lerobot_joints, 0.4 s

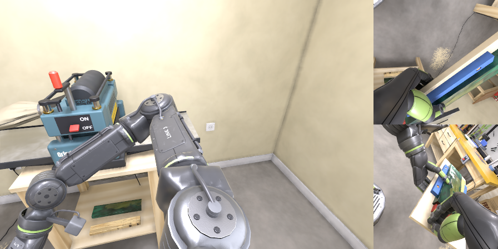R joints 101 67 -118 119 105 -39 -34, 386 -192 932, 1 0 -100, 27 96 0, 0, tips 13 43 121, 24 48 124, 4 50 126, -10 41 60, -22 40 54. L joints 59 11 -105 118 -5 -95 -85, 417 -55 924, 96 -26 10, -10 2 99, 30, tips 16 -28 124, 22 -73 126, 5 -73 126, -12 -73 122, -27 -70 109. Torso joints 441. Base. Head -80 30. Camera 40 -91 1435, 15 -85 -50, -98 -17 0
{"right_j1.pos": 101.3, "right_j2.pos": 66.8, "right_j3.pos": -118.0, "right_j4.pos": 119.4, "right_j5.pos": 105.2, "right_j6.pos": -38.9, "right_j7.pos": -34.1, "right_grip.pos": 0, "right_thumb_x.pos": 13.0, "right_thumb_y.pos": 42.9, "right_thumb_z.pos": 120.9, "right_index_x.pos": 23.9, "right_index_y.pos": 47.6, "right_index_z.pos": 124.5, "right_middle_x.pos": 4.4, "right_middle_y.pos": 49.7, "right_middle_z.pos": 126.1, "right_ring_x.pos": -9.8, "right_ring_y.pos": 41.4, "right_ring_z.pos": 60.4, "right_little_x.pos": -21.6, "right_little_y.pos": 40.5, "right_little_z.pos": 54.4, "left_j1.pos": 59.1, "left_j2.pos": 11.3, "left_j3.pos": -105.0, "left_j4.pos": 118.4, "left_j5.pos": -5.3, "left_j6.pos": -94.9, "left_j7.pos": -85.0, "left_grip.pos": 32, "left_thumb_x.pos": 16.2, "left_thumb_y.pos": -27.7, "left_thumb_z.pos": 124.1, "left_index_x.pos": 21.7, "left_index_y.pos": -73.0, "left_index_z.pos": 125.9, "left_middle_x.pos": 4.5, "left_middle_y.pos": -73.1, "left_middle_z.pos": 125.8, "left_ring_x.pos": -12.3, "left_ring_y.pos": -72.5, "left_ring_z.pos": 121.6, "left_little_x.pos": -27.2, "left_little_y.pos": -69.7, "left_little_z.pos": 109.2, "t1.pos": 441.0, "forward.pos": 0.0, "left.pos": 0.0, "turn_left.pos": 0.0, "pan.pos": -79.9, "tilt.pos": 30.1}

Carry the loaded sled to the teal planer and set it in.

{"right_j1.pos": 101.2, "right_j2.pos": 66.8, "right_j3.pos": -118.1, "right_j4.pos": 119.5, "right_j5.pos": 105.0, "right_j6.pos": -38.8, "right_j7.pos": -34.1, "right_grip.pos": 0, "right_thumb_x.pos": 12.5, "right_thumb_y.pos": 40.9, "right_thumb_z.pos": 121.4, "right_index_x.pos": 24.1, "right_index_y.pos": 48.2, "right_index_z.pos": 124.7, "right_middle_x.pos": 4.2, "right_middle_y.pos": 50.9, "right_middle_z.pos": 126.7, "right_ring_x.pos": -9.9, "right_ring_y.pos": 41.5, "right_ring_z.pos": 59.9, "right_little_x.pos": -20.9, "right_little_y.pos": 40.4, "right_little_z.pos": 53.7, "left_j1.pos": 59.1, "left_j2.pos": 11.2, "left_j3.pos": -105.2, "left_j4.pos": 118.5, "left_j5.pos": -6.4, "left_j6.pos": -95.1, "left_j7.pos": -84.9, "left_grip.pos": 16, "left_thumb_x.pos": 16.9, "left_thumb_y.pos": -58.7, "left_thumb_z.pos": 111.1, "left_index_x.pos": 20.5, "left_index_y.pos": -47.2, "left_index_z.pos": 119.0, "left_middle_x.pos": 4.9, "left_middle_y.pos": -58.1, "left_middle_z.pos": 121.8, "left_ring_x.pos": -12.7, "left_ring_y.pos": -67.4, "left_ring_z.pos": 120.8, "left_little_x.pos": -27.1, "left_little_y.pos": -68.1, "left_little_z.pos": 109.1, "t1.pos": 441.2, "forward.pos": -4.2, "left.pos": -15.3, "turn_left.pos": -0.3, "pan.pos": -79.9, "tilt.pos": 30.1}
